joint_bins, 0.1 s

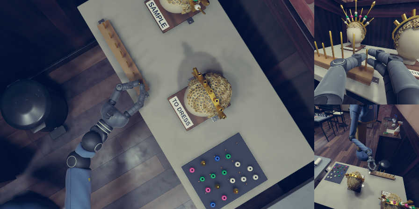R joints -2 24 -6 87 44 -12 111, 779 -672 71, 76 -65 0, -65 -76 1, 1, tips 0 -12 177, 15 12 178, -15 12 178. Torso joints 785. Base. Camera 575 -757 1520, 9 1 -100, -2 -100 -1

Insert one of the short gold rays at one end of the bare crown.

128 131 128 135 128 121 123 0 128 128 128 128 128 128 128 128 128 127 128 128 128
